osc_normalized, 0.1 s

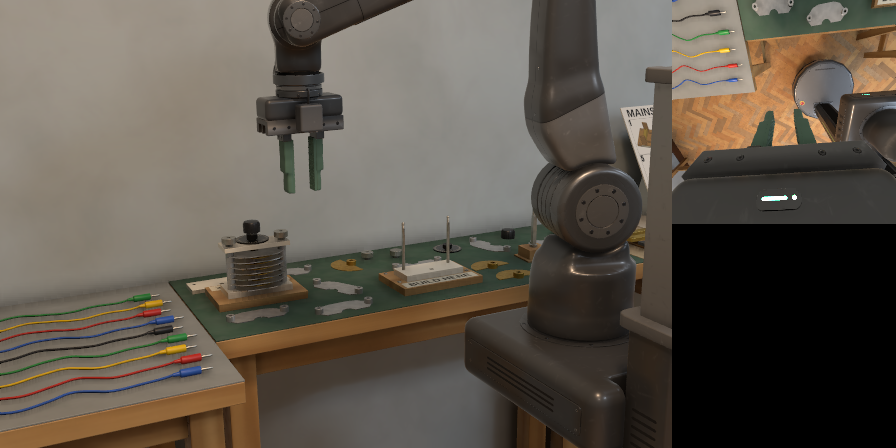R 238 347 266, 2 0 -100, 0 -100 0, 28. Base. Camera -826 749 494, 89 -38 -25, -40 -92 -3

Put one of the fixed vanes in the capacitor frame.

[0.100, -0.098, -0.021, 0.000, 0.000, 0.000, 0.50, 0.000, 0.000, 0.000]
